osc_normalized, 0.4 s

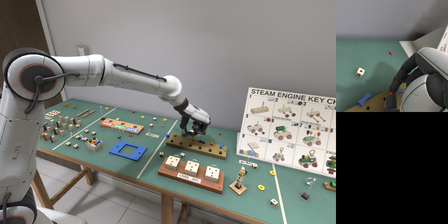R 589 -422 46, 0 0 -100, 50 -87 0, 0, tips 25 51 154, 26 80 156, 9 64 89, -14 60 80, -31 60 73. Camera -124 -455 530, 87 19 -45, 23 -97 2

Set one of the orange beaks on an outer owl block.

[-0.388, 0.125, 0.156, 0.004, 0.004, -0.370, 1.00, 0.000, 0.000, 0.000, 0.000, 0.000, 0.000, 0.000, 0.000, 0.000, -0.005, 0.008, -0.005, 0.000, 0.000, 0.000]
